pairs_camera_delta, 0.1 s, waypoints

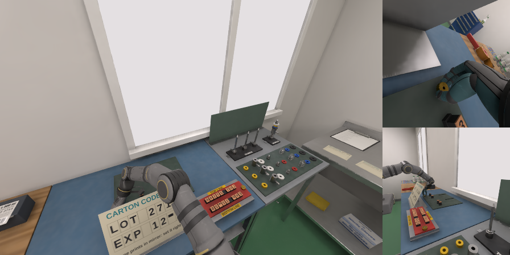R -338 426 683, 0 86 52, -59 42 -69, 18, tips 13 24 104, 18 54 105, 3 55 105. Base. Head -26 31. Camera 742, 0 -85 -52

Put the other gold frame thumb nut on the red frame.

position x=+7 y=-66 z=-19 rotation rx=+0.2 ry=+4.7 rz=+2.9 grip=-15 thumb thumb_x=+1 thumb_y=+10 thumb_z=-3 index index_x=-1 index_y=-6 index_z=-2 middle middle_x=+0 middle_y=-5 middle_z=-2 | base forward=+0 left=+0 turn_left=+0.0
